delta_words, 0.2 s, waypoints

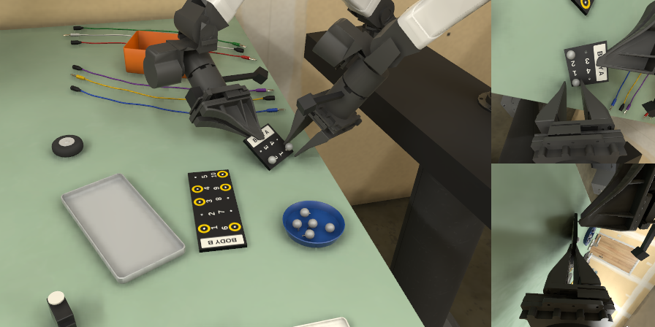R 38 529 782, 47 49 -73, 40 -86 -32, 5. L 102 539 767, -47 87 14, -64 -44 63, 26. Camera 563, 2 60 80, 100 -3 0

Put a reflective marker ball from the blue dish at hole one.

R right 0 tipaway 0 close 5 L left 5 up 2 away 6 tipaway 9 ccw 15 tipright 6 open 1
